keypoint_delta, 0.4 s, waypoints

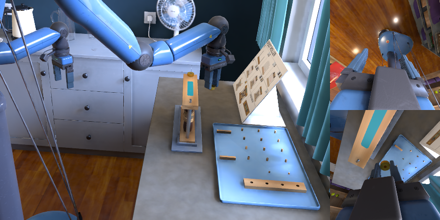R 205 590 1336, 0 100 0, 75 0 66, 29. L -407 687 1520, 1 100 0, 67 -1 -74, 94. Base. Camera 832, 2 47 88, 100 -4 0

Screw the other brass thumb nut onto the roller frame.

R504501501520501519477501481 L503500501499501500499501500 B422521498
